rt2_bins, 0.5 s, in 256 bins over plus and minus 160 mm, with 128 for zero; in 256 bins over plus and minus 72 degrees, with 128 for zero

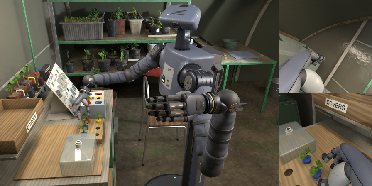R 557 -182 120, -19 49 -85, 94 35 0, 27, tips 15 17 124, 15 76 125, 6 44 74, -10 40 66, -21 39 60. L 360 487 529, 86 -49 -13, -50 -79 -36, 96, tips 15 12 123, 21 -106 124, 4 -106 125, -13 -107 122, -28 -104 102. Base. Camera 564 1028 828, -25 -87 -43, -96 27 0

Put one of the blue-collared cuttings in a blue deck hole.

0 131 133 120 127 128 134 182 128 128 128 128 128 128 128 128 128 128 128 128 128 128 128 128 128 128 128 128 128 0 128 128 128 128 128 128 128 128 128 128 128 128 128 128 128 128 128 128
